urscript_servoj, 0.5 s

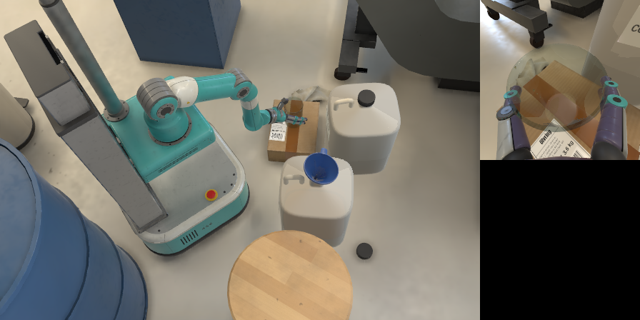R joints 1 111 68 19 -69 109, 561 -7 181, 86 -1 -50, -1 -100 0, 106, tips 0 -64 122, 10 63 123, -10 63 123. Torso joints 181. Camera -82 -907 1857, 17 44 -88, 83 -54 -11
servoj([0.0135, 1.9370, 1.1782, 0.3281, -1.1962, 1.8977])
rq_move(0)
set_thumb([0.000, -0.064, 0.122])
set_index([0.010, 0.063, 0.123])
set_middle([-0.010, 0.063, 0.123])
set_torso([0.181])

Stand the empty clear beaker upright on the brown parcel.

servoj([0.0111, 1.7931, 1.5511, 0.4306, -1.4808, 1.9984])
set_index([0.010, 0.063, 0.124])
